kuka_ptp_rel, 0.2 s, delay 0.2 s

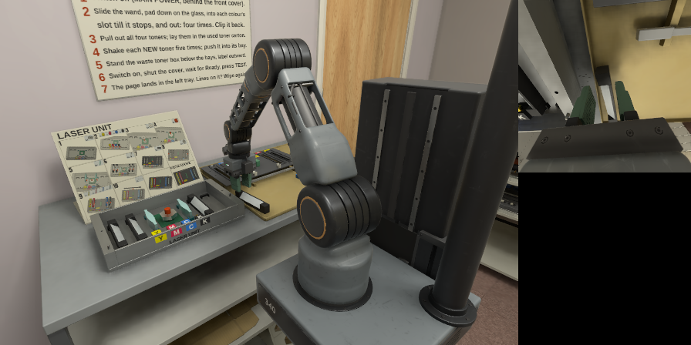R joints 98 33 100 0 47 -16, -2 -467 61, 0 0 -100, -99 -14 0, 34. Torso joints 496. Base. Camera 428 312 495, -50 -77 -40, -83 55 -4

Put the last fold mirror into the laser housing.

PTP_REL {A1 0.01, A2 -0.07, A3 0.20, A4 0.00, A5 -0.13, A6 -0.01}
